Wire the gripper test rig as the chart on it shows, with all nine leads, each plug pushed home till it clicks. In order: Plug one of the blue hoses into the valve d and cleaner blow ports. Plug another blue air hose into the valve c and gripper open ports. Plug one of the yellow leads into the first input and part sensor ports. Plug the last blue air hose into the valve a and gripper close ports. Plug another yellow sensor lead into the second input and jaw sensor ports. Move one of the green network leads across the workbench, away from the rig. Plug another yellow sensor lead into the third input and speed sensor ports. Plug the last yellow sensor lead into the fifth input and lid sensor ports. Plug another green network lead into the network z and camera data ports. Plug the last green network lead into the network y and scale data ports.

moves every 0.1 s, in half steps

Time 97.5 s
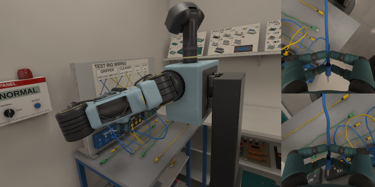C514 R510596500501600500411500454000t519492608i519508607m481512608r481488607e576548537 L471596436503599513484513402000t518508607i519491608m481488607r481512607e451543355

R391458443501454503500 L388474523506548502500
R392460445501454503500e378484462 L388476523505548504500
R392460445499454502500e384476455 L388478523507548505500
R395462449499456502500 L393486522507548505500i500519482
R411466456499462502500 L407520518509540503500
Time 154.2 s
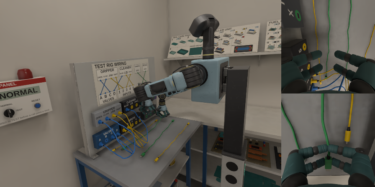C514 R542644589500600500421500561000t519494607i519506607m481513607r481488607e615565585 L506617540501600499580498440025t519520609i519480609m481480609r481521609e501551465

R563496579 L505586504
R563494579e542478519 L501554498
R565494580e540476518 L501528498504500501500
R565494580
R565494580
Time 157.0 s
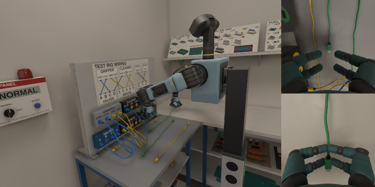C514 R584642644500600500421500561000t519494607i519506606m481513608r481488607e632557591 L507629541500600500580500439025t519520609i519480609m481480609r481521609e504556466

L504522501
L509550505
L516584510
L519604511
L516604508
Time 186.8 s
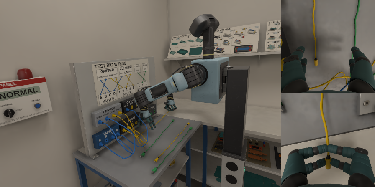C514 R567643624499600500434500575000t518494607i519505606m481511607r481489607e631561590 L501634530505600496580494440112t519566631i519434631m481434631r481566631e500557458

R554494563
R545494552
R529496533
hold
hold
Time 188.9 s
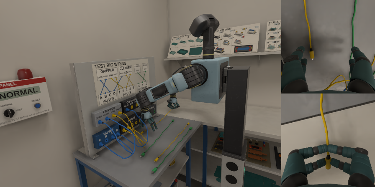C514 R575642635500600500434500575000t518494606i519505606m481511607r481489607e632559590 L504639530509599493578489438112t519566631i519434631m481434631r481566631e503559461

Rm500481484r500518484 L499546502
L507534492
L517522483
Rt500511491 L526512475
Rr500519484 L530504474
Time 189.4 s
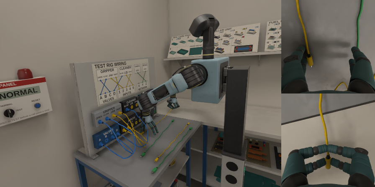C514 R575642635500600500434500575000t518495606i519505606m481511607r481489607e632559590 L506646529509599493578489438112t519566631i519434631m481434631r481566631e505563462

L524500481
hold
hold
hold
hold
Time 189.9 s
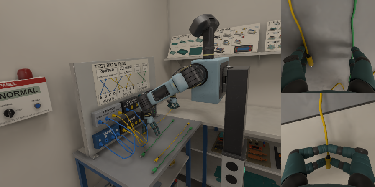C514 R575642635500600500434500575000t518495606i519505606m481511607r481489607e632559590 L509646527509599493578489438112t519566631i519434631m481434631r481566631e505563460

Ri500484485 L499478497t500496500i500505500m500505500r500495500
L494458500t500488500i500512500m500512500r500488500
L478436507505500504500i500512500m500512500e479468495
L463428515509500510500t500490500i500511500m500511500r500489500
Rr500519483 L455438520512500513500t500490500i500511500m500511500r500490500
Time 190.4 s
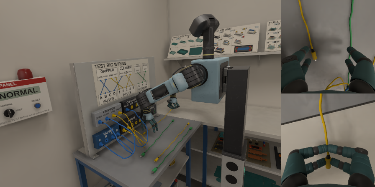C514 R575642635500600500434500575000t518495606i519505606m481511607r481489607e632559590 L507639528508600494578490438093t519555632i519445631m481445632r481556632e502559458

L455456518510500514500t500490498i500511497m500511498r500489499
L468476512507500511500t500490494i500511492m500511493r500490495
L483488507504500506500t500488486i500514485m500512486r500489488
R501498496 Lt500485483i500515483m500516483r500484482
Lt500487486i500513487m500513486r500486485
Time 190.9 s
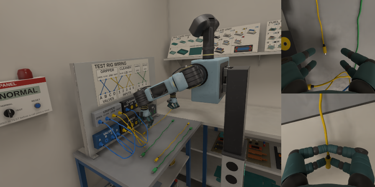C514 R575642635500600500434500575000t518495606i519505606m481511607r481489607e632559590 L500632532500600500578499437052t519534619i519466619m481465620r481537622e500556458

Lt500490490i500509490m500510489r500489488
Lt500491495i500509495m500508494r500491493
Lt500495498i500507497m500508497r500492496
L501500496t500497499i500503498m500503498r500498498
Lt500498499i500503499m500503499r500496499
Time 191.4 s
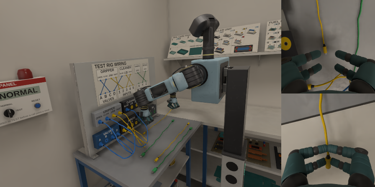C514 R575642635500600500434500575000t518495607i519505606m481511607r481489607e632559590 L500632532500600500578500438028t519522610i519478610m481478610r481523610e500556458

Lt500498498i500503498m500503498r500497498
L499500496t500499500i500501500m500501500r500499500
Lt500498499i500503498m500504498r500497498
Lt500500501i500500501m500500501r500499501
L501500496
Li500499501m500499501r500500501
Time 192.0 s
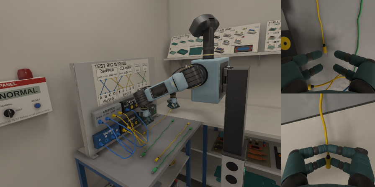C514 R575642635500600500434500575000t519495607i519505606m481511607r481489607e632559590 L500633532500600500578500438024t519520609i519480609m481480609r481520609e500556458

hold
hold
Rt500513489i500483483
hold
L501502498
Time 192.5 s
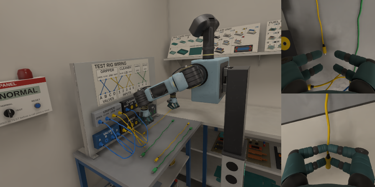C514 R575642635500600500434500575000t519494608i519506607m481511607r481489607e632559590 L500633532500600500578500438024t519520609i519480609m481480609r481520609e500556457

L501520503500492500500
L501544509500486500500
Rt500513488 L500572517500478500500
L497590520500476500500
L494586517501482503500
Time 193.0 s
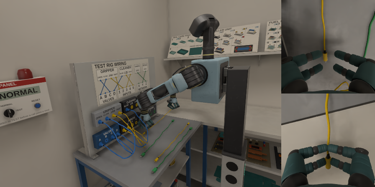C514 R575642635500600500434500575000t519494608i519506607m481511608r481489607e632559590 L500644535501600499585499447024t519520609i519480609m481480609r481520609e504561462

L492574512
L494556504
L496540501502498501500
hold
L499510497
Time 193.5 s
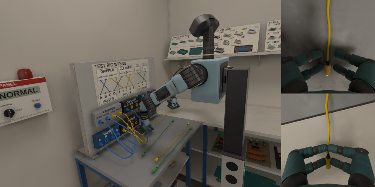C514 R575642634500600500434500575000t519493608i519506607m481511608r481489607e632559590 L499654536501600500586499450024t519520609i519480609m481480609r481520609e511566468

hold
hold
Lr500501500
Lt500499500i500501500m500501500r500499500
L501506498t500495500i500505500m500505500r500495500
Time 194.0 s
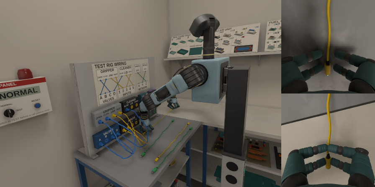C514 R575642634500600500434500575000t519493608i519506607m481511608r481489607e632559590 L498654536500600500586500449023t519520609i519481609m481481609r481519609e511566468

L501508498
L501510496t500495501
L501510496t500496501i500504501m500504501r500496501
L499512496t500496501i500504501m500504501r500496501
Lt500496501i500504501m500504501r500496501
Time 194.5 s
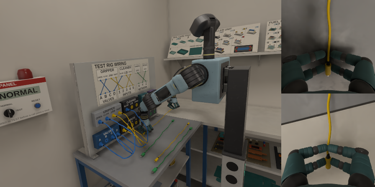C514 R576642634499600500434500575000t519493608i519506607m481511608r481489607e632559590 L499654536500600500586500449008t519512608i519488608m481487608r481513608e512566468

Lt500496501i500504501m500498501r500502501
Lt500496501i500504501r500502501
Lt500496501i500504501
Lt500496501i500504501
Lt500500501i500500501m500500501r500500501
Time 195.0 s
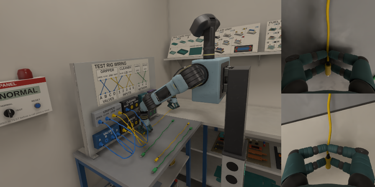C514 R575642634500600500434500575000t519493608i519506607m481511608r481489607e632560590 L498654537500600501586500449001t519507609i519491609m481486608r481514608e512566468

Lt500495496i500509494m500510495r500491495
Lt500490491i500516486m500517487r500483487
Lt500487488i500520481m500520482r500480482
L500500494i500519483m500518484r500481484
L502484494t500488490r500482485
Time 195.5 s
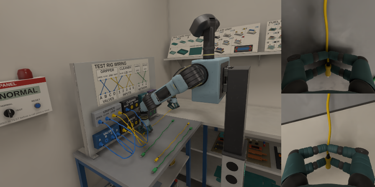C514 R575642635500600500434500575000t519493609i519506607m481511608r481489607e632560590 L498654536500600500586500449000t519505606i519494606m481489606r481512606e512566469

L505464491t500490492i500516486m500517486e476480485
L512440491
L517434489i500516485m500518485
L519438488t500489491
L514454490r500482484
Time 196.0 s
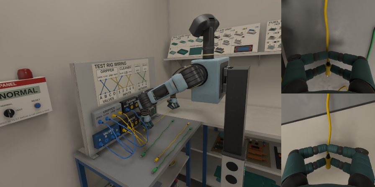C514 R575642634500600500434500575000t519493609i519505607m481511608r481489607e632559590 L501644535500600500586500449000t519505606i519494606m481489607r481512607e506562464

hold
L504488495
hold
hold
hold
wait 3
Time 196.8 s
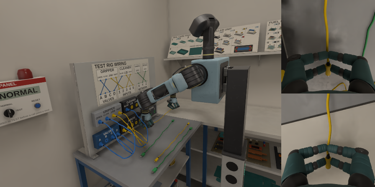C514 R575642635500600500434500575000t519493609i519505606m481511608r481489607e632559590 L501642535500600500586500449000t519505606i519495606m481489607r481512607e504561462

R495486485500492500500 L501490496500508500500i500516485
R487470470500482500500 L502480494500516500500r500481484
R479450452500470500500 L503468492499530502500
R471436437500460500500 L503458491499538502500
R468428427500454500500 L504452489497544501500
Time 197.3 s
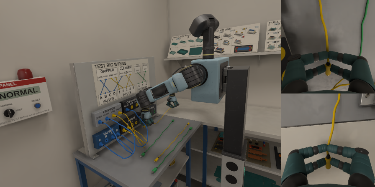C514 R572635627500600500423499563000t519493609i519505606m481511608r481489607e636557591 L502637534500600500577500436000t519505606i519495606m481489607r481511607e503559461

R465424424500450500500e513472511 L504448489497546501500
R465422424498450499500 L504448489498548499500
R465420424498448499500 L502448488498548499500
R465420424498448499500 L502448488498548499500e484468492
R467422425498448499500 L502448488497548501500
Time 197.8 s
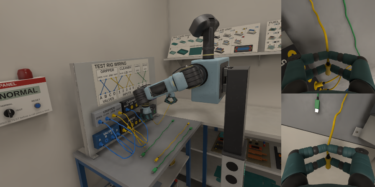C514 R565620613499600500406499533000t519493608i519505606m481511608r481489607e638552593 L502627533499600499552500415000t519505606i519495606m481489607r481511607e499554459

R465422424498450499500 L501448485497548501500
R465424424498450499500 L503448486497548501500
R463428424498450499500 L500448487497546501500
R460432420500448500500 L500448487497546501500
R457440417500448500500 L498448487498546499500
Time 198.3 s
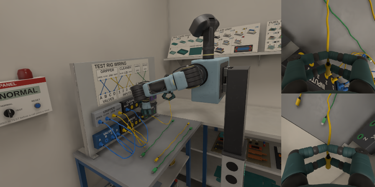C514 R558606598499600500400499499000t519493608i519505606m481511608r481489607e635549594 L502616530497600498522499402000t519505606i519495606m481489607r481511607e496548456

R455448417500448500500 L498448487498548499500
R454454414498450499500 L498448487498548499500
R452458413498450499500 L498448487497548501500
R451460411500450500500 L498448487497548501500
R450460413500450500500 L498448487497548501500e492470493
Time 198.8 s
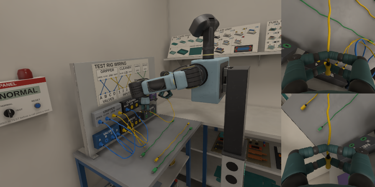C514 R548597581500600500407500464000t519493608i519505606m481511608r481489607e625550594 L502606528496600498488498401000t519505606i519495606m481489607r481511607e494543454

R452460413500450500500 L498448487497548501500e492468493
R451458415500450500500e424492488 L496448486497546501500
R451458415500450500500e422488486 L496448488497546501500
R449460415500450500500e419484482 L496450488497548501500
R451460415498450499500e418474480 L496458488497548501500
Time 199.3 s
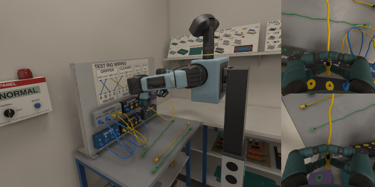C514 R538589565500600500425500434000t519493608i519505606m481511608r481489607e610549591 L501596526494600498457496410000t519505606i519495606m481489607r481511607e493537452

R452462420498452499500e424468480 L496476488497546501500
R464470439498462499500e444470485 L497526490499534504500
R480482461499476502500e464484487 L498580495502522507500
R491492482e485494495 L499622496503510510500
L501638498505506510500
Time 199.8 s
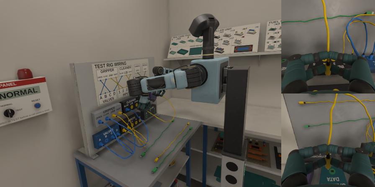C514 R532584555500600500440500420000t519493608i519505606m481511608r481489607e600545588 L500606525491600500440494420000t519505606i519495606m481489607r481511607e493539450

L503644499505502510500
R503498499 L499640497505502510500
L480622491506500508500
L459596484t500488490i500517484
L442564478i500517483
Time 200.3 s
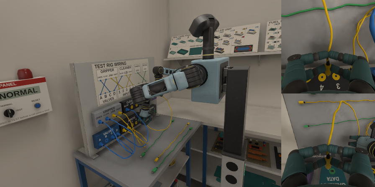C514 R532584555500600500440499420000t519493608i519505606m481511608r481489607e600544588 L496631524486599502440493420000t519506607i519494607m481489607r481511607e495550451

L435540480
L440524490
L451516502
L470510507
L485504505
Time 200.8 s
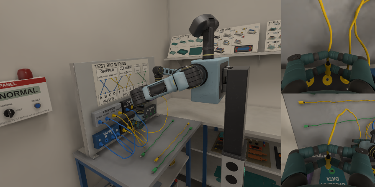C514 R532584555500600500440499420000t519493608i519505606m481511608r481489607e600544588 L486636523486599502440493420000t519506607i519494607m481489607r481511607e496552450

hold
hold
hold
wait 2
R504500501 L502498501
hold
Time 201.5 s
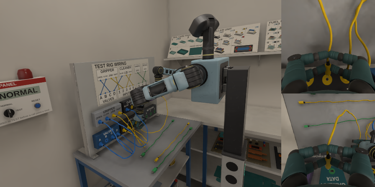C514 R532584555500600500440499420000t519494608i519505606m481511608r481489607e600544588 L485636523485599503440493420000t519506608i519494607m481489607r481511607e496553451

L504496501
L502498501e500494511
R503500499 L502498501
hold
hold
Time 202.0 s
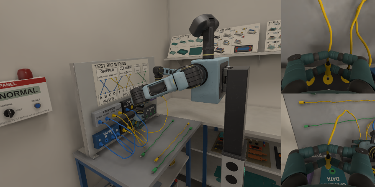C514 R532584555500600499440499420000t519493608i519505606m481511608r481489607e600544589 L485636524485599503440493420000t519506608i519494607m481489607r481511607e496552451

hold
L498498499
L495500502499502502500
L492500506
L491500507
L491500507
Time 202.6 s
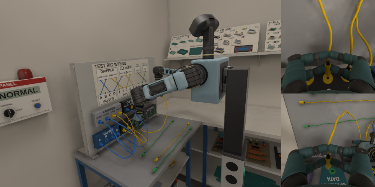C514 R532584555500600500440499420000t519493608i519505606m481511608r481489607e600544589 L484636524485599502439492421000t519506608i519494607m481489607r481511607e496552452

L491500507502500501500
L492500506
L494498504
L494498504
L494498504
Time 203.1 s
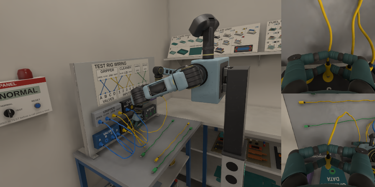C514 R532584555500600500440499420000t519493608i519505606m481511608r481489607e600544589 L482636526485599503439493421000t519506608i519494607m481489607r481511607e497552454

L494496504
L494492506
L491492507
R500500500 L488492509
L486494510
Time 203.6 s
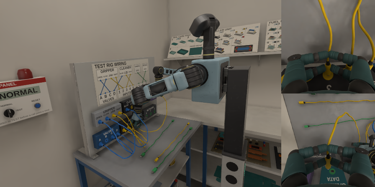C514 R533584555500600500440499420000t519493608i519505606m481511608r481489607e600544588 L481636527485599503439493421000t519506608i519494607m481489607r481511608e497552455

L485496512m500519483
L483496513
L483496513
L483496513
hold
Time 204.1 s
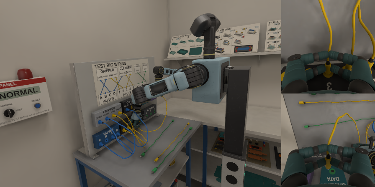C514 R533584555499600500440499420000t519493608i519505606m481511608r481489607e600544588 L480635528484599503439493421000t519506607i519494607m481489607r481511608e498552456

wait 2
L488500509
hold
L492500506t500489490i500515485m500517485r500483484
L501498498500500500500t500497496i500507493m500510493r500490492
L504498495t500507500i500494500m500498500r500502499
L504498495t500512502i500488503m500493502r500507502
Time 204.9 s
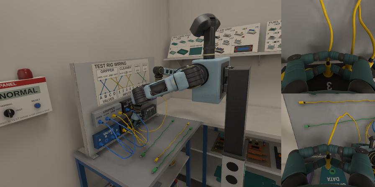C514 R532585555500600500440499420000t519493609i519505606m481511608r481489607e600544588 L480635528484599504439493421000t519508607i519494606m481488607r481512608e497552455

Lt500512503i500486503m500493502r500507502
Lt500507502i500487503m500493502r500506502
L509488493i500495501m500497501r500502501
L516470491t500499500i500499500m500499500
L535460485t500499500i500502500m500501500r500499500
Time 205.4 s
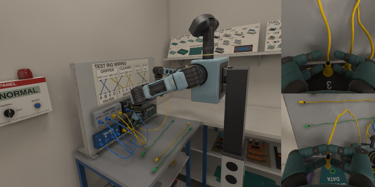C514 R532585555500600500440499420000t519493609i519505606m481511608r481489607e600544589 L481634527484599503439493421022t519519609i519480609m481481609r481519610e496551454

Ri500483485 L565462476500500494500
L587462482500500487500
L591450500498498480500e494484498
L576426514497498478500e496476511
L549396517e492460510
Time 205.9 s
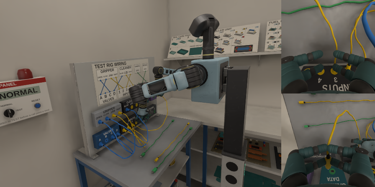C514 R532585555500600500440499420000t519493609i519505606m481511608r481489607e600544589 L494626525490599504439497421020t519518609i519482609m481482609r481518610e494548450

L526376511498500489500e489452500
L509362503e487440500
L503358497
L501358492497500497500
R496500492 L493374472
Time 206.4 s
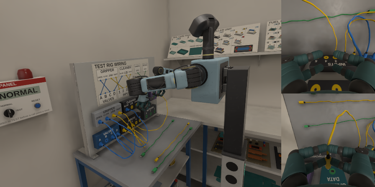C514 R532585555500600499440499420000t519493609i519505606m481511608r481489607e600545589 L498598527496600503440500420020t519518609i519482609m481482609r481518610e492537449

R481504483 L477406437497500497500
R460510469 L464440403497500497500
R434514452500498500500 L455464379497500497500
R418518438 L451478367497500497500
R408520430 L451484367497500497500
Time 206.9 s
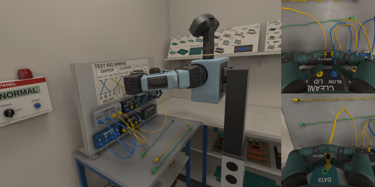C514 R524587549500600499440500420000t519493609i519505606m481511608r481489607e591545583 L492585509498600502440500420020t519518609i519482609m481482609r481518610e490532431

R404522428502496501500 L456488377e514492393
R404524430 L467488402497500497500e516490410
R412530444 L478492431
R424540469 L490494461
R439546493
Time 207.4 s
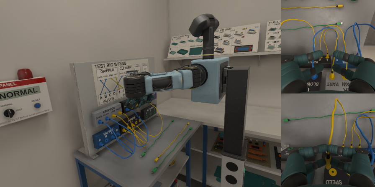C514 R505592536502600500442501419000t519493609i519505606m481511608r481489607e575544567 L485583490499600501440501420020t519518609i519482609m481482609r481518610e493531414

R453542513 L501498496
R468530519
R484516516
hold
hold
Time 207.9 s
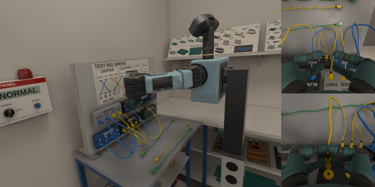C514 R498598539501600500442500419000t519493609i519505606m481511608r481489607e571545561 L485583490500600501440500420020t519518609i519482609m481482609r481518610e493531413

hold
hold
hold
hold
hold
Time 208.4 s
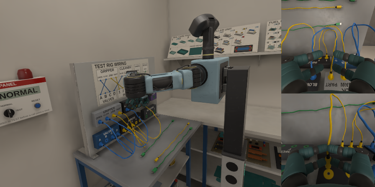C514 R498598539500600500442500419000t519493609i519505606m481511608r481489607e571545561 L485583490500600501440500420020t519518609i519482609m481482609r481518610e493531413

L504498501
hold
R504498501
hold
hold
hold
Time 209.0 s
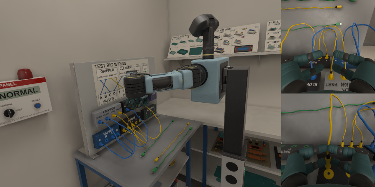C514 R498598539500600500442500419000t519493609i519505606m481511608r481489607e571545561 L485583490500600501440500420020t519518609i519482609m481482609r481518610e493531414

R501498503
R497498503
R492500506499502502500
R491500507
R491500507
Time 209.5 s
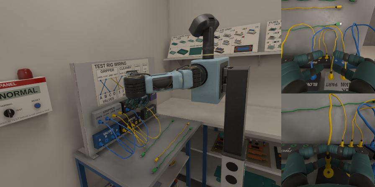C514 R496598540500600500441500419000t519493609i519505606m481511608r481489607e571545560 L485583490500600501440500420020t519518609i519482609m481482609r481518610e493531414

R491498507500502500500
R492498506500502500500
R494498506
R495500507
R495500507
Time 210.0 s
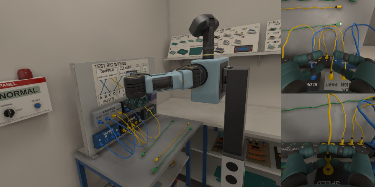C514 R494598541500600500440500420000t519493609i519505606m481505603r481495603e569544558 L485583490500600501440500420020t519518609i519482609m481482609r481518610e493531414

R495498507t500514488m500488491r500512491
R495496507i500482484m500488491r500512491
R495496507t500514487
R495498507i500482483m500487489r500513489
R495498507t500515487
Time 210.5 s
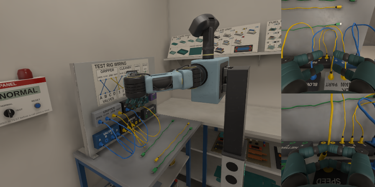C514 R492598542500600500440500420000t519493609i519505607m481505604r481495604e568543556 L485583490500600501440500420020t519518609i519482609m481482609r481518610e493531414

R495498509
R495498509
R495500509
R498500506
hold
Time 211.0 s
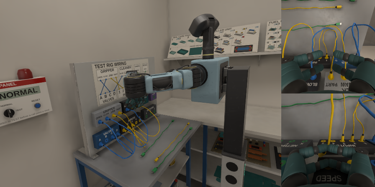C514 R491598544500600500440500420000t519494609i519505607m481505604r481495604e567542554 L485583490500600501440500420020t519518609i519482609m481482609r481518610e493531414

Rt500513489i500484486m500489491r500511491
Ri500484487m500490492r500510492
Rt500514488i500483485m500488490r500512490
Rt500515486i500481482m500486488r500514488
hold
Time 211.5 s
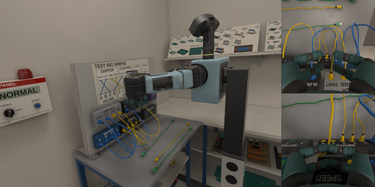C514 R490598544500600500440500420000t519494609i519506607m481505605r481495605e567542554 L485583490500600501440500420020t519518609i519482609m481482609r481518610e493531414

R510498495
R521498488
R529498483t500514487i500482484m500487489r500513489
R534498480t500512490i500485488m500490492r500510492
R535498478t500511491i500487490m500492494r500508494
